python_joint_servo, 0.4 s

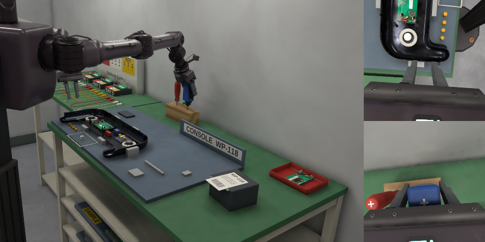R joints 92 31 -98 27 -68 -7 123, 721 -470 164, 33 -26 -91, -61 -79 0, 62. L joints 106 22 -119 84 -58 35 29, 509 53 131, -20 -28 -94, -81 59 0, 30. Torso joints 772. Base. Camera -1024 -943 664, 90 26 -34, 29 -95 4
right.servo_j([1.614, 0.547, -1.714, 0.477, -1.180, -0.119, 2.154])
right.gripper.move(0.062)
left.servo_j([1.854, 0.383, -2.080, 1.457, -1.019, 0.614, 0.514])
left.gripper.move(0.030)
torso.move(0.772)
base.move(0.000, 0.000, 0.000)

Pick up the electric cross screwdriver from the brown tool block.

right.servo_j([1.613, 0.550, -1.713, 0.480, -1.178, -0.120, 2.154])
right.gripper.move(0.023)
